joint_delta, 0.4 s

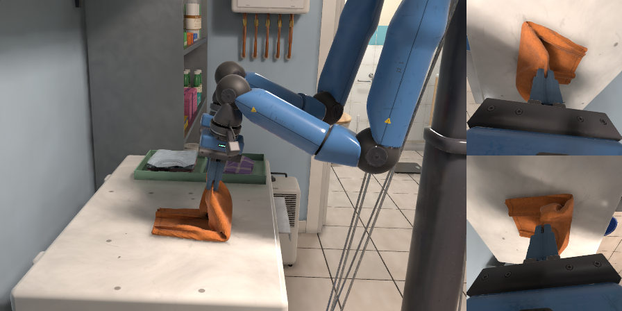R joints -31 13 102 2 -102 -65, 480 30 139, 18 14 -97, -98 -10 -20, 3. L joints -11 2 113 5 -103 -72, 471 119 124, 20 -12 -97, 98 10 18, 4. Torso joints 787. Base. Camera 394 1151 502, 3 -96 -29, -100 -4 2

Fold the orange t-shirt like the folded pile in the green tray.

R532579341513561469503 L526588352516518478502 B500500500
